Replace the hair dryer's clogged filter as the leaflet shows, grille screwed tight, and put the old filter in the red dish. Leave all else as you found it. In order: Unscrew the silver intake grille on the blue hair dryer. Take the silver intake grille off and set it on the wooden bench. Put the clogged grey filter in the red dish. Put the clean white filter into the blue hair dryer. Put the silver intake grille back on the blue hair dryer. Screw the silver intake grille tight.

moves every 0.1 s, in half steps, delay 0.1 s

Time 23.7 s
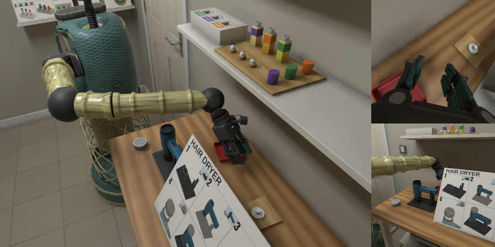C540 R544675413543584466440499420058e397622428

R523486402502538507500e567498540
R523488402499546504500e577504547
R523494399494552500500e583512555
R517498399490550496500e579518557
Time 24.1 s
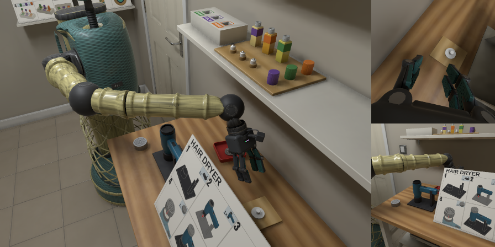C540 R548673391528586457419497442058e412622437

R516500404487542493500e577526558
R512500416489532492500e569532553
R512502433489522492500
R508502455491514494500
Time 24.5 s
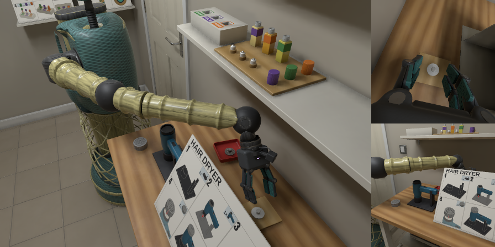C540 R551673371518582446406499467058e429628449

R505500472491508497500
R503500486494504497500
R501502493496502499500
R500502494497502500500
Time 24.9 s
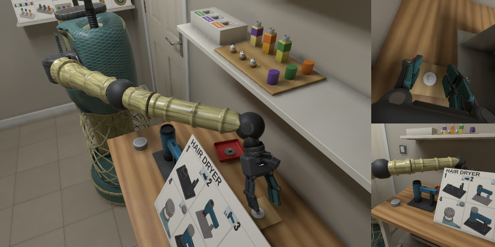C540 R552673366517580442404500472058e436632456

R501500499
hold
hold
hold
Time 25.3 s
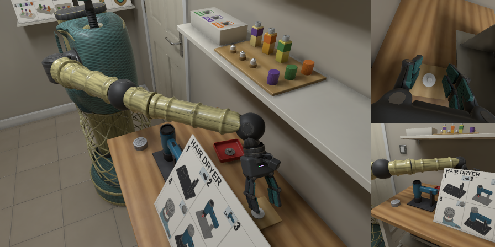C540 R552673365516579441404500473058e437633457

hold
R497516503496500499468
R493532504491500497500
R490536502493500496500
R496530501494500497500
